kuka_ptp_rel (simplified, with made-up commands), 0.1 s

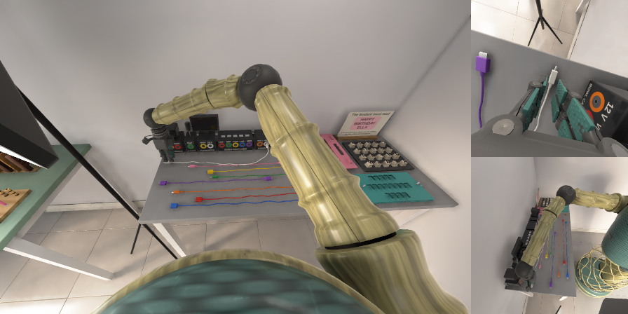R joints 107 -11 57 70 -57 -62 -22, 747 317 48, 0 4 -100, 100 0 0, 20. Torso joints 594. Base. Camera 132 -4 645, 71 -3 -71, -5 -100 0

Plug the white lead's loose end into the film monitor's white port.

PTP_REL {A1 -0.42, A2 -0.24, A3 -0.33, A4 -0.28, A5 -0.07, A6 0.32, A7 -0.05}
